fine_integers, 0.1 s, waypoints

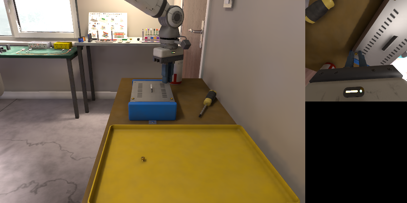R 558 538 72, -1 -1 -100, -53 -85 1, 13. Camera 754 -218 332, -29 86 -41, 95 32 2
55840,53833,7169,30091,-8687,-105,1346

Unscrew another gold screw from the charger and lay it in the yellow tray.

55804,53840,7160,27080,-15858,-24,1346
